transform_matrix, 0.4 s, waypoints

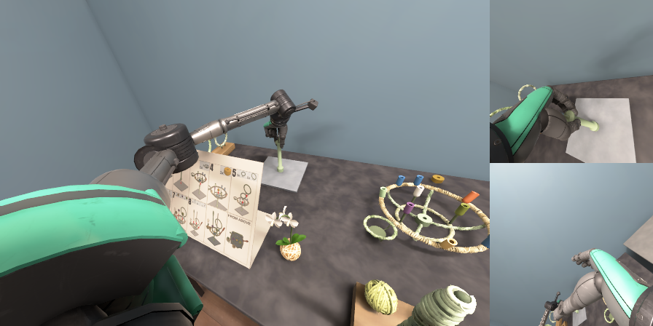R 471 -223 535, 12 99 4, 99 -12 -5, 96, tips 15 -12 123, 21 106 124, 4 106 125, -13 107 122, -28 104 102. L 636 470 155, 0 0 -100, -57 -82 0, 7, tips 19 -34 124, 22 -54 123, 6 -58 124, -10 -41 57, -22 -41 52. Base. Head 48 28. Camera 152 68 521, 48 66 -57, 73 -67 -15
right matrix: 0.045 0.992 0.120 0.471 -0.047 -0.118 0.992 -0.223 0.998 -0.051 0.041 0.535; gripper: 0.096; thumb: 0.015 -0.012 0.123; index: 0.021 0.106 0.124; middle: 0.004 0.106 0.125; ring: -0.013 0.107 0.122; little: -0.028 0.104 0.102
left matrix: 0.821 -0.571 -0.004 0.636 -0.571 -0.821 0.004 0.470 -0.005 -0.002 -1.000 0.155; gripper: 0.007; thumb: 0.019 -0.034 0.124; index: 0.022 -0.054 0.123; middle: 0.006 -0.058 0.124; ring: -0.010 -0.041 0.057; little: -0.022 -0.041 0.052
base: 0.000 0.000 0.000
head: 0.843 0.481

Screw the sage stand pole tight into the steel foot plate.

right matrix: 0.045 0.992 0.121 0.471 -0.047 -0.119 0.992 -0.223 0.998 -0.051 0.041 0.535
left matrix: 0.136 -0.991 0.002 0.633 -0.991 -0.136 -0.007 0.472 0.007 -0.001 -1.000 0.156; gripper: 0.000; thumb: 0.014 -0.051 0.117; index: 0.022 -0.051 0.122; middle: 0.006 -0.050 0.121; ring: -0.010 -0.044 0.055; little: -0.021 -0.041 0.051
base: 0.000 0.000 0.001
head: 0.842 0.480
